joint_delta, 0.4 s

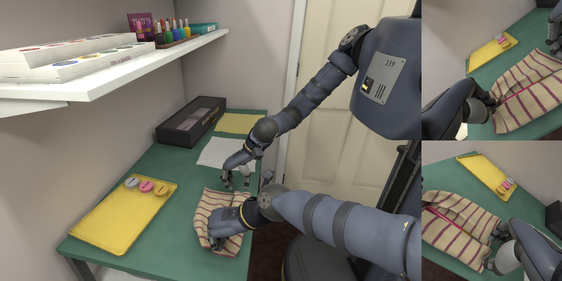R joints 36 4 -58 95 5 -96 71, 496 46 509, -10 10 -99, 97 -20 -12, 33, tips 15 23 125, 21 70 125, 4 71 126, -13 71 121, -28 73 109. L joints 63 60 -92 105 35 -37 59, 540 236 503, 5 -10 -99, -97 23 -7, 0, tips 13 -49 122, 21 -49 125, 4 -48 126, -13 -47 122, -27 -49 109. Torso joints 729. Base. Camera 524 623 1021, 8 -86 -50, -100 -6 -6

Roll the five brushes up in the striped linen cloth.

R496500494503488502507501t500500500i500500500m500501500r500501500l500501500 Lt504486494i499512494m500507496r500500500l500499500 B500500500
